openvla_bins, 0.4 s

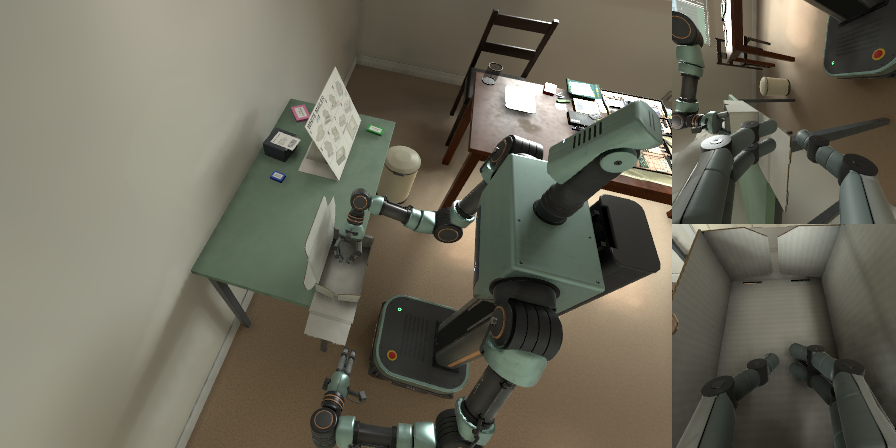R 34 129 1200, -22 92 34, -96 -26 9, 11, tips 0 -14 146, 12 14 146, -12 13 146. L 39 416 1007, 29 -41 86, -17 87 47, 21, tips 0 22 145, 12 -15 146, -12 -16 146. Base. Camera 1906, 5 -53 -84

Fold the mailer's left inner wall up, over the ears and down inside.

128 128 128 128 128 128 38 128 128 128 128 128 128 128 128 128 124 145 163 130 124 136 35 128 128 128 128 126 128 128 126 128 128 128 128
